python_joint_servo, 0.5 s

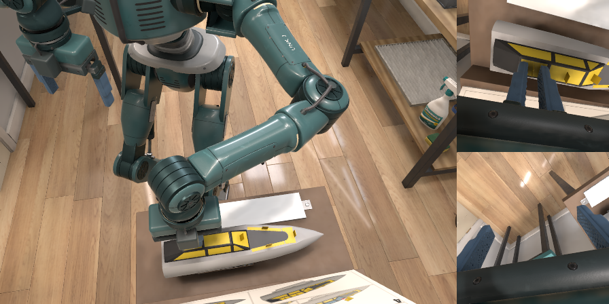R joints 106 14 -79 103 -72 100 -88, 352 11 282, 0 0 -100, 0 100 0, 110. L joints 74 47 -67 88 -101 100 -117, 514 279 130, 0 0 -100, -43 90 0, 15. Torso joints 349. Base. Camera 716 417 743, -55 -17 -82, -29 96 -1
right.servo_j([1.844, 0.241, -1.383, 1.792, -1.252, 1.751, -1.536])
right.gripper.move(0.110)
left.servo_j([1.292, 0.824, -1.177, 1.535, -1.768, 1.747, -2.044])
left.gripper.move(0.015)
torso.move(0.349)
base.move(0.000, 0.000, 0.000)

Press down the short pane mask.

right.servo_j([1.843, 0.240, -1.383, 1.790, -1.252, 1.751, -1.537])
left.servo_j([1.288, 0.824, -1.179, 1.533, -1.770, 1.743, -2.045])
